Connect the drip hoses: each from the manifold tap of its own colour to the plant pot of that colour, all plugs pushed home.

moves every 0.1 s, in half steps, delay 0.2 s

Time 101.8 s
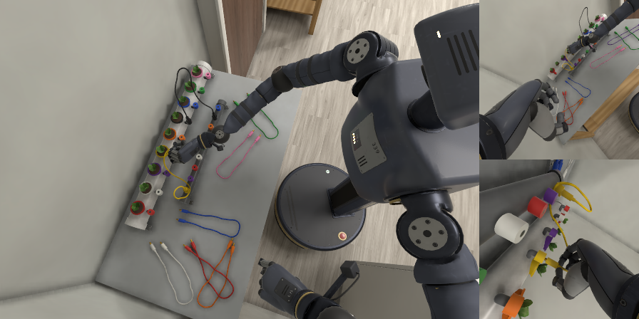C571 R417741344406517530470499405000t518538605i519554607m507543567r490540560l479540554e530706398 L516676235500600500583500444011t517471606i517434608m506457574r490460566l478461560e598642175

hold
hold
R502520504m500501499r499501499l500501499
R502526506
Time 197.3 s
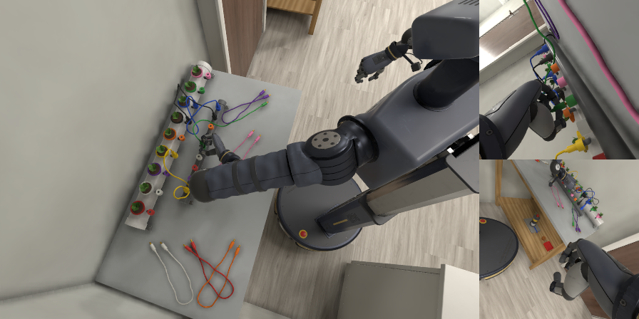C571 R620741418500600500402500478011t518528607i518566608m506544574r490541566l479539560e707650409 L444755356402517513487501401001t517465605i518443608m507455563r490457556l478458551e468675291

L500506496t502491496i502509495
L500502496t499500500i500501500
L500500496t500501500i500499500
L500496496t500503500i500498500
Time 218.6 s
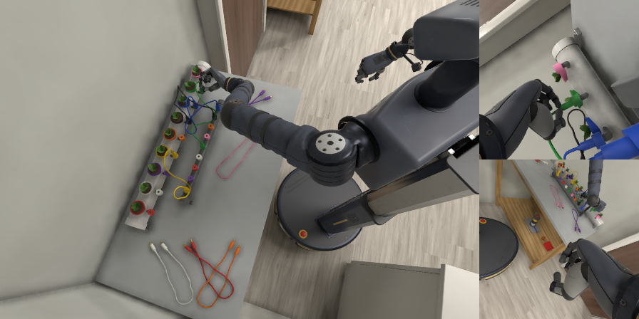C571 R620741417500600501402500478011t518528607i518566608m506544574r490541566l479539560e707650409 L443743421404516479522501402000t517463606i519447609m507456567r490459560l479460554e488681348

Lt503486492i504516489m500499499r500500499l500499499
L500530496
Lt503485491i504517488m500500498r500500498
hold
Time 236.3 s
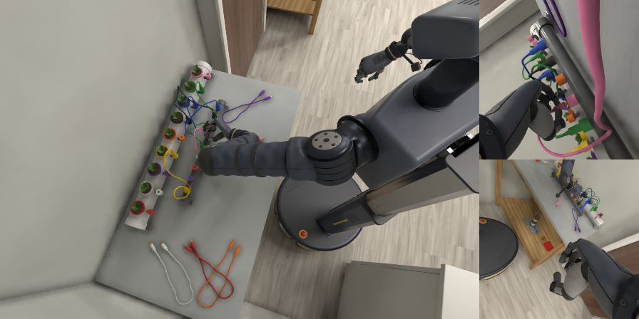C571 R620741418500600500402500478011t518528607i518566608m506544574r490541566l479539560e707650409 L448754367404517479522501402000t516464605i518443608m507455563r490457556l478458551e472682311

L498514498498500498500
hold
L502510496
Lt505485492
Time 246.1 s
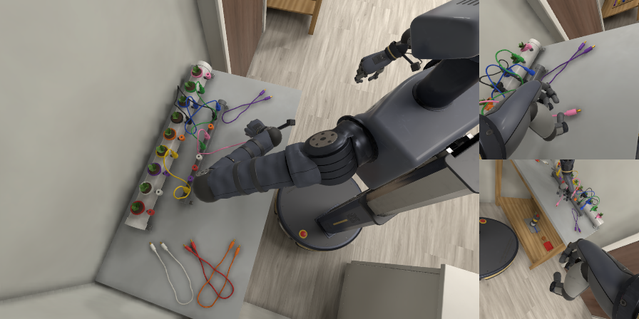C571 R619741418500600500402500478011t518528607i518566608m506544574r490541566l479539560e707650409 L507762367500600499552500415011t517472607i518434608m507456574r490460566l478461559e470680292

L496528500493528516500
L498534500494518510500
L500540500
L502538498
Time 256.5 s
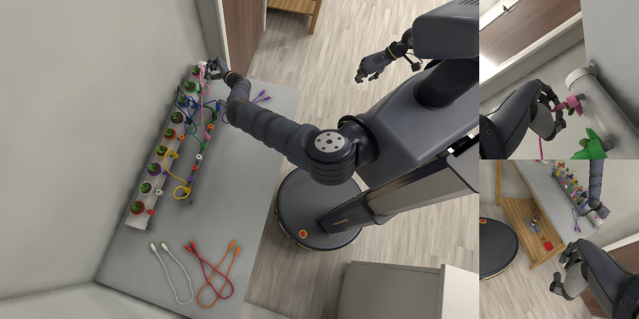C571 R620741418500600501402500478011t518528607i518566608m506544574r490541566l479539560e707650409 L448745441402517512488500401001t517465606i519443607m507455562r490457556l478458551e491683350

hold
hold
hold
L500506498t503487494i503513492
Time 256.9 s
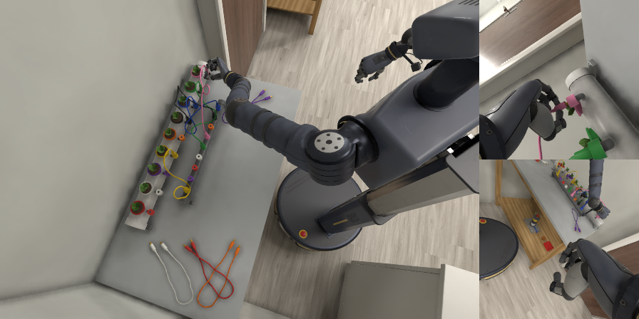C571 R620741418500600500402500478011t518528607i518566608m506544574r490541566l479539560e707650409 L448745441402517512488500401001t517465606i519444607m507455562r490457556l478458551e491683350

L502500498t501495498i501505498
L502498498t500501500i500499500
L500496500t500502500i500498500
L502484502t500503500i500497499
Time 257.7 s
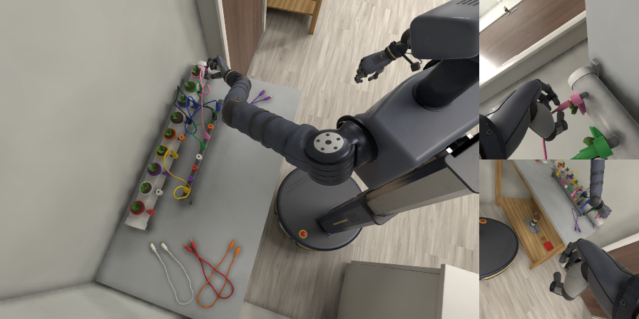C571 R619741418500600500402500478011t518528607i518566608m506544574r490541566l479539560e707650409 L449741441402517512487500401007t518470607i518440607m507455562r490457556l478458551e488680349

Lt500495500i500503501m500501512r500502511l501503509
Li500504501r500502510
hold
Lt500502500i501505500
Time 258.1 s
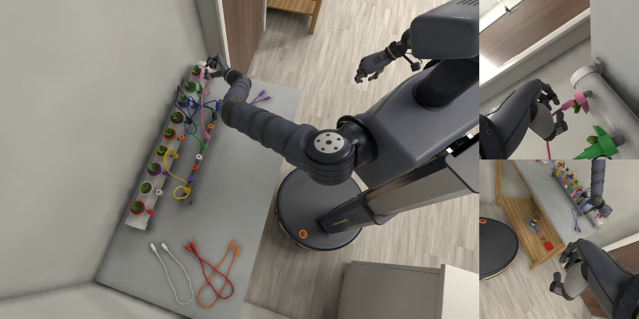C571 R619741418500600500402500478011t518528607i518566608m506544574r490541566l479539560e707650409 L448741441402517512488500401004t517468606i518440608m507457570r490460562l479461556e488680349

Li501505500
Li501505500
Lt500497499i500502499
Lt501490496i501507495m500500498r500500498l500499498
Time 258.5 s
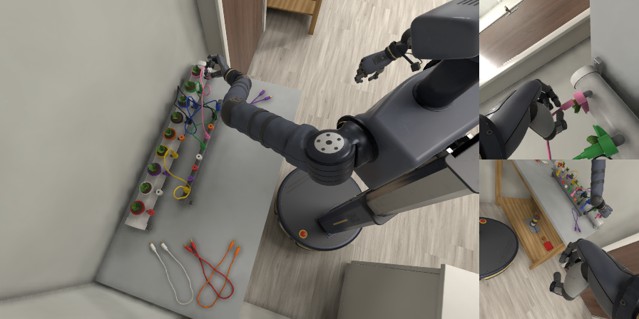C571 R619741418500600500402500478011t518528607i518566608m506544574r490541566l479539560e707650409 L448741441402517512488500401002t517468607i519446608m507456574r490460566l479461560e488680349

Lt502483492i502512491m500500497r500500497l500500497
Lt503480489i504516488m500500497l501500497
L500502500m500500497r500500497l501500497
L500508500m500500497r500500497
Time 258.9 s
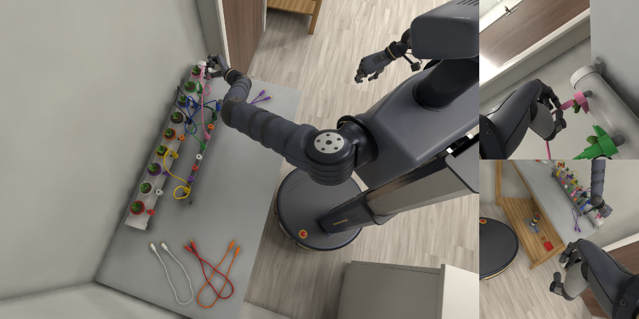C571 R619741418500600500402500478011t518528607i518566608m506544574r490541566l479539560e707650409 L449741441402517512488500401000t517464605i520448607m507456572r490460564l479461558e488680349

L500514498i504516488m500500497l500500498
L502516496t503482489i504517488m500500497r500500497l500500498
L502516496500502498500m500500497l500500498
L500516498
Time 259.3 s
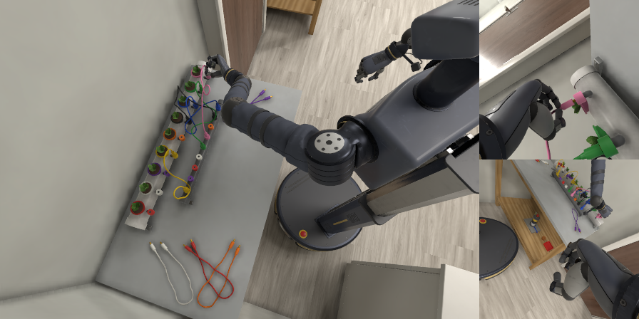C571 R620741418500600501402500478011t518528607i518566608m506544574r490541566l479539560e707650409 L448741441402516512488500401000t517463605i519448607m507456568r490460561l479461555e489680349

Lt504481489m500500497r500499498l500499498e504500504
hold
hold
L502520498i504518487m500499498r499499499l500499499
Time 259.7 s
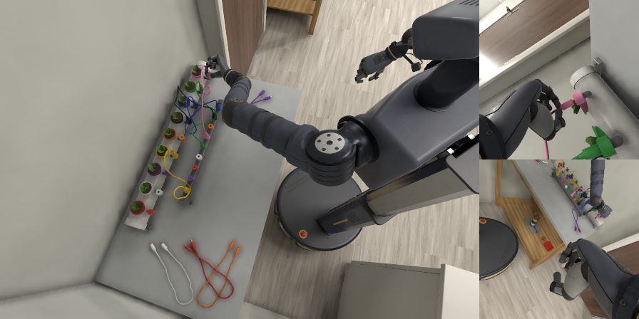C571 R620741418500600501402500478011t518528607i518566608m506544574r490541566l479539560e707650409 L448741441402517513487501401000t516463606i519448608m507456565r490459558l479460552e489680350

L502526496
L502530494
L502534492r500499499l500499499
L500536496
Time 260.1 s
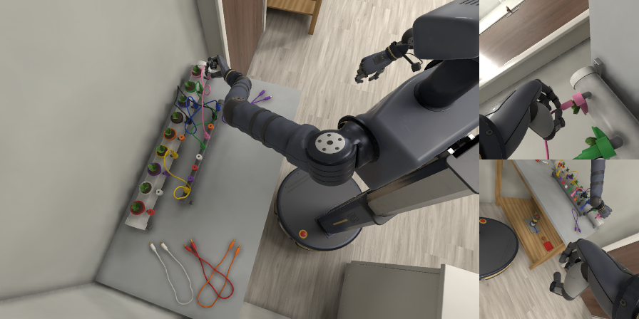C571 R620741417500600501402500478011t518528607i518566608m506544574r490541566l479539560e707650409 L449742441402516513487501401000t515463606i519448608m507455563r490458557l478459551e490681350

L498536498
L500536496
L502534494
Lt505484490i504517488
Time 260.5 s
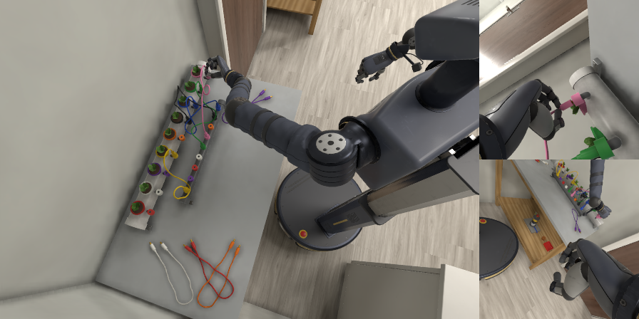C571 R620741417500600501402500478011t518528607i518566608m506544574r490541566l479539560e707650409 L448742441402516513487502401000t515463606i519448608m507455563r490458556l478458551e491681350

Lt504487493i503514491m500500501r500500501l501500501
Lt504490495i502511493m500500502l501501502
Lt504493496i502509495m500501503r500500502
hold
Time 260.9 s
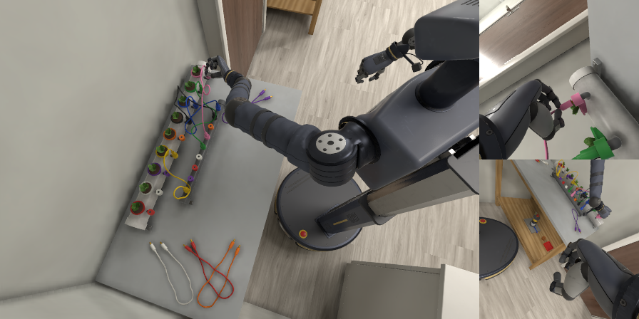C571 R620741417500600501402500478011t518528607i518566608m506544574r490541566l479539560e707650409 L448742441402516513487502401000t515463606i519448608m507455563r490458557l478458551e491681350

L504534494t504491496i502510494m500501502r500501502l500501502
Lt503490495i502511493
L506536494
L506536492t503489494i502512492
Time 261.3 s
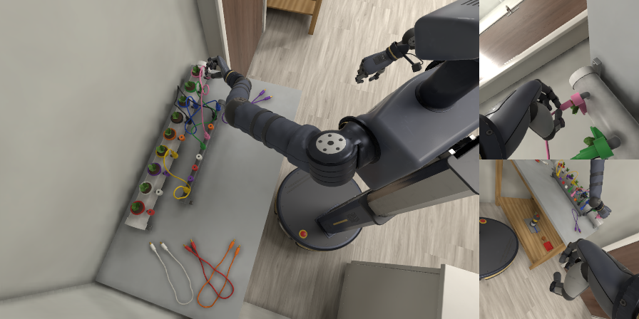C571 R620741417500600501402500478011t518528607i518566608m506544574r490541566l479539560e707650409 L448742441402516513487502401000t515463606i519447609m507456566r490459559l478460554e490681350

L504538492i502513491
L498536494t503488493i502514491
L496536496
L496536498t504487492i503515490r500499499l500499499
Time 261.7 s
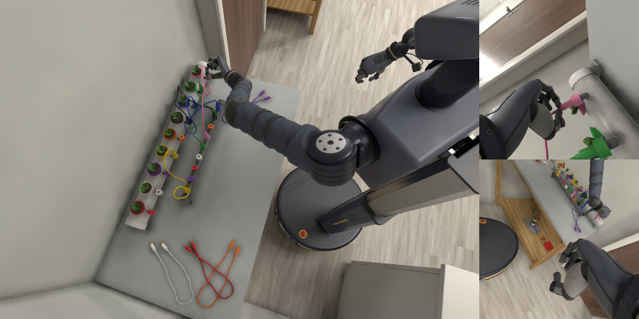C571 R620741417500600501402500478011t518528607i518566608m506544574r490541566l479539560e707650409 L449743441402516513487502401000t516463606i519447609m507456566r490459559l478460554e491682350

L500538498
L502538494t504486491i504515489m500499499
hold
L500538494t504485490i504517488r500500499
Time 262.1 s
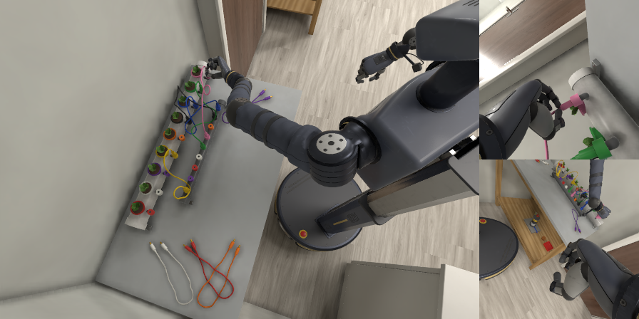C571 R620741417500600501402500478011t518528607i518566608m506544574r490541566l479539560e707650409 L449743441402516513487502401000t515463606i519447609m507456566r490458559l478459553e491682350

hold
Lt504483490m500500499l501500499
Lt504483489i504518487r500500499
hold
L500536494t505482488i505519485m500500499r500499499
L500518496
L502500500t505481488l500499499
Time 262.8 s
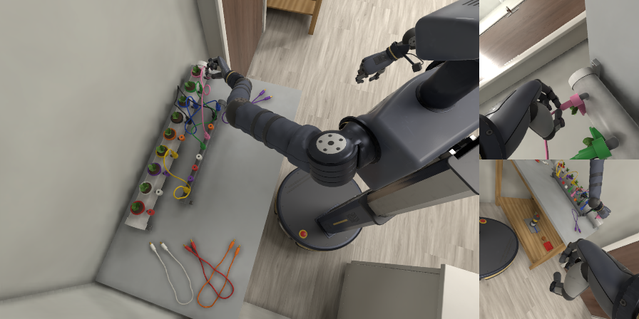C571 R620741417500600501402500478011t518528607i518566608m506544574r490541566l479539560e707650409 L449743441402516513487502401000t515463606i519447609m507455565r490458557l479459552e491682350

L500496502t504486492i503513490m499500502r500501501l500500501
L500496500t503497497i501501496m499501505r500502504l501501504
Lt502505501i499492499m499501509r500502507l501502507
Lt502506501i499490499
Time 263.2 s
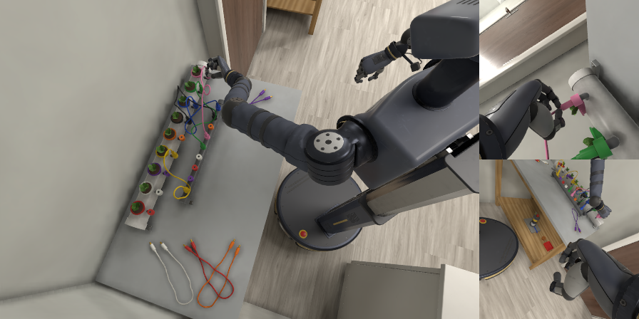C571 R619741418500600500402500478011t518528607i518566608m506544574r490541566l479539560e707650409 L449743441402518513487500401000t516463606i519447609m506456565r490458558l479459552e489680349

Lt500507501i498491501m500500505l500501504
Lt500503500i499496501r500500502
Lt500500499r500500502
L504498500i500501500
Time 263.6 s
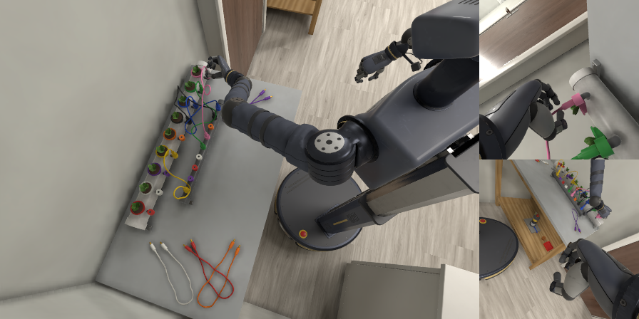C571 R620741418500600500402500478011t518528607i518566608m506544574r490541566l479539560e707650409 L449742441402517513487500401007t518469607i518437608m506457573r490459564l479461559e489680349

L522492497
L542480494500498498500e488482500
L556464492500496488500e478466497
L560452488497492476500t500503501i500497500e470456489
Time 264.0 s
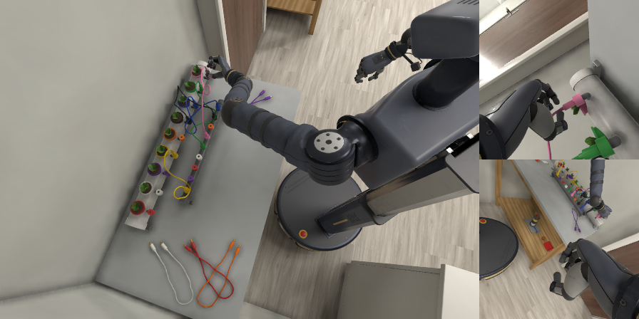C571 R619741418500600500402500478011t518528607i518566608m506544574r490541566l479539560e707650409 L452741441402518513487500401006t518468606i518438608m506457574r490459566l479461560e488679349

L551452468497490468500e459454472
L542462446497492464500e452458458
L533470431497496464500
L529476423497498462500
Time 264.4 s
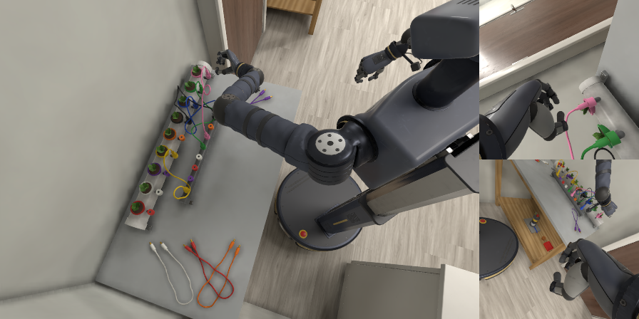C571 R620741418500600500402500478011t518528607i518566608m506544574r490541566l479539560e707650409 L464733436407535508492500400010t518471607i518435608m506457574r490459566l479461560e479669344

L527482419497500462500
L525482419497502464500
L525484421497504464500e463466417
L523486421495508464500
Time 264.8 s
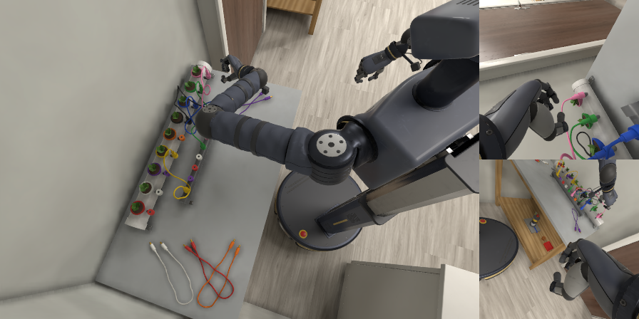C571 R619741418500600500402500478011t518528607i518566608m506544574r490541566l479539560e707650409 L471728419419559506492500400010t518471607i518435608m506457574r490459566l479461560e469664327

L523488421495510464500
L521490421495512464500
L521490425495514466500
L519490427493516466500
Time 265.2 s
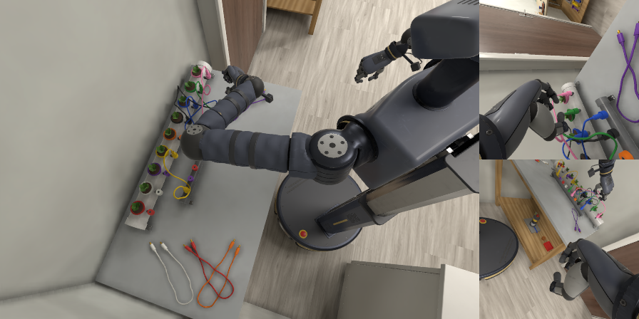C571 R619741418500600500402500478011t518528607i518566608m506544574r490541566l479539560e707650409 L477726403438578509486500401010t518471607i518435608m506457574r490459566l479461560e464657308

L519490429491518468500
L519490431491520468500
L520492433491520470500
L518492435491520472500
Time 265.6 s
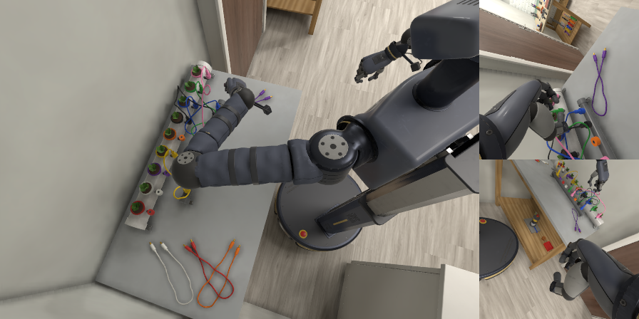C571 R619741418500600500402500478011t518528607i518566608m506544574r490541566l479539560e707650409 L482724387459590511473499404010t518471607i518435608m506457574r490459566l479461560e464651289

L516494437489522472500
L516494439487524472500
L516494441487524474500
L516494443487524476500
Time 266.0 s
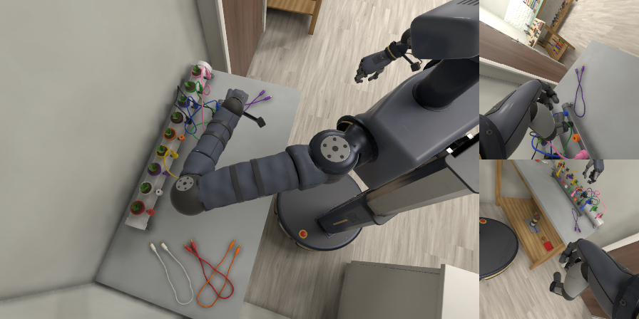C571 R619741418500600500402500478011t518528607i518566608m506544574r490541566l479539560e707650409 L487723374479597509458500409010t518471607i518435608m506457574r490459566l479461560e467648275

L514494449489522480500
L512494458491518484500
L511496466492514490500
L507498476494508494500
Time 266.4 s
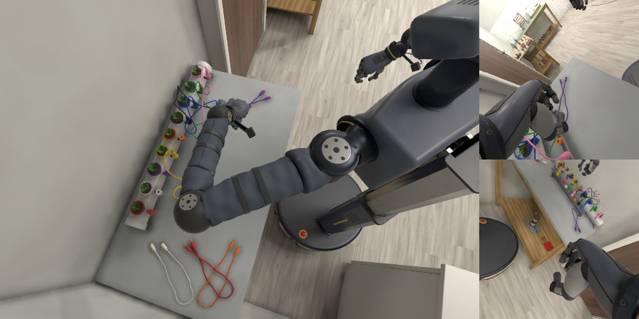C571 R619741418500600500402500478011t518528607i518566608m506544574r490541566l479539560e707650409 L491721362496600503444500417010t518471607i518435608m506457574r490459566l479461560e469647267

L505500486496504496500
hold
L500500498
hold
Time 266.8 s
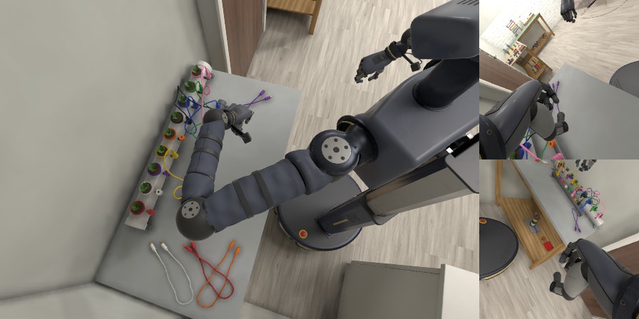C571 R619741418500600500402500478011t518528607i518566608m506544574r490541566l479539560e707650409 L493721357500600500439500420010t518471607i518435608m506457574r490459566l479461560e470648265

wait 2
B500500502
B500500509
B500500519
B500500530
B500500539
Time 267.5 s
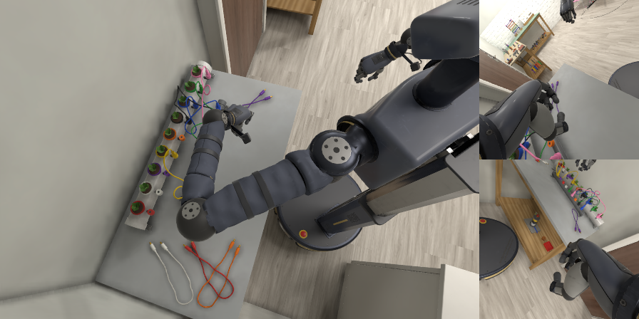C571 R618741418500600500403500477011t518528607i518566608m506544574r490541566l479539560e704650411 L492721356500600500441500419010t518471607i518435608m506457574r490459566l479461560e471648262

R498500500 B500500548
R498500500 L500500498 B500500555
L500500498 B500500562
L500500498 B500500569
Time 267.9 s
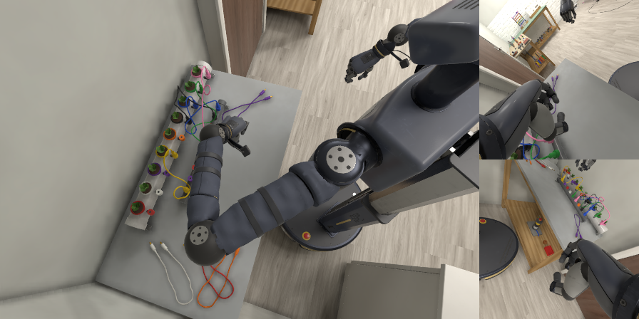C571 R605741419500600500406500465011t518528607i518566608m506544574r490541566l479539560e690650425 L488721342500600500451500413010t518471607i518435608m506457574r490459566l479461560e480648245

B500500574
R498500498 L500500498 B500500578
L500500498 B500500580
B500500582
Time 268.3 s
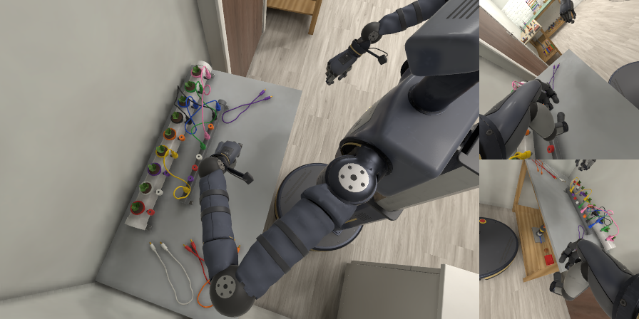C571 R583741418500600500416500446011t518528607i518566608m506544574r490541566l479539560e665651441 L485721317500600500470500405010t518471607i518435608m506457574r490459566l479461560e498648220

B500500582
B500500581
B500500578
B500500575
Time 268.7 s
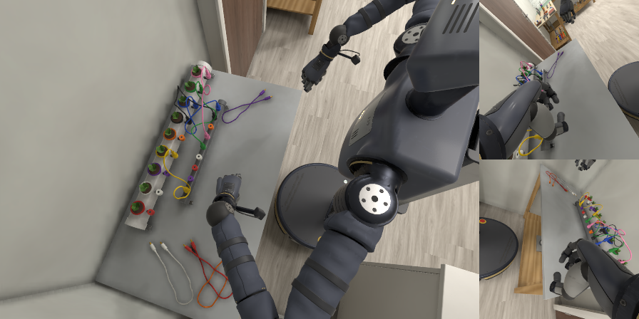C571 R559741410500600500431500428011t518528607i518566608m506544574r490541566l479539560e632651452 L488721289500600500494500400010t518471607i518435608m506457574r490459566l479461560e524648198

B500500570
B500500564
B500500557
B500500549
